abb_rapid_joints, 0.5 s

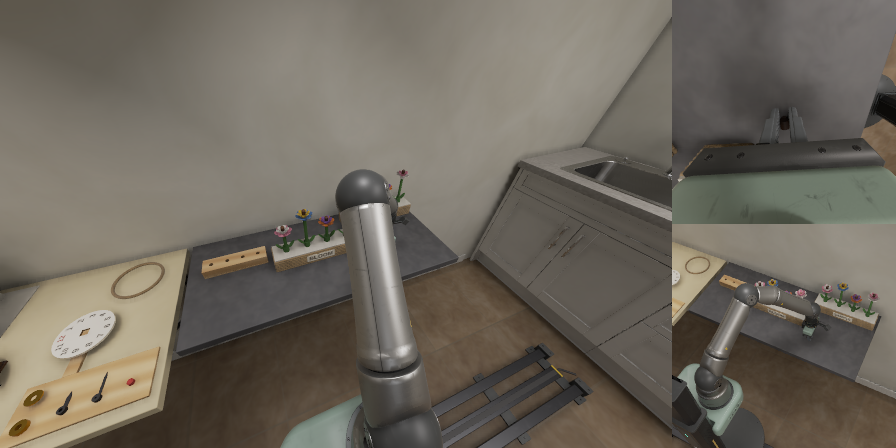R joints 6 44 -31 94 28 49 40, 534 -258 12, 0 0 -100, -100 -4 0, 13. Torso joints 443. Base. Camera 13 120 665, 73 -27 -63, -35 -94 0
MoveAbsJ [6.1,44.1,-30.7,94.2,27.7,49.5,39.8], vmax, fine, tool0;
g_MoveTo 13.2;
Set_torso [442.9];
Set_base [0.0,0.0,0.0];

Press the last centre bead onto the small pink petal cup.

MoveAbsJ [5.1,29.6,-28.5,105.1,26.9,34.0,26.9], vmax, fine, tool0;
g_MoveTo 6.2;
Set_base [0.0,-0.1,0.0];
